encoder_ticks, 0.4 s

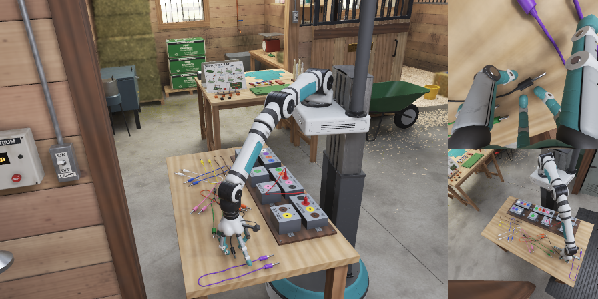R joints -50 86 42 0 51 40, 507 539 8, 0 0 -100, 98 18 0, 42, tips 0 -29 146, 110 -36 132, 17 23 146, -17 24 147, -111 -36 131. Torso joints 882. Base. Camera 520 1548 891, 0 -91 -42, -100 3 -5
1476,3027,2529,2047,2633,2504,42,0,-29,146,110,-36,132,17,23,146,-17,24,147,-111,-36,131,882,0,0,2048

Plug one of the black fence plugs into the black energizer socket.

1475,2976,2580,2047,2632,2504,43,0,-29,146,113,-37,129,17,23,147,-17,24,146,-112,-37,129,882,0,0,2048
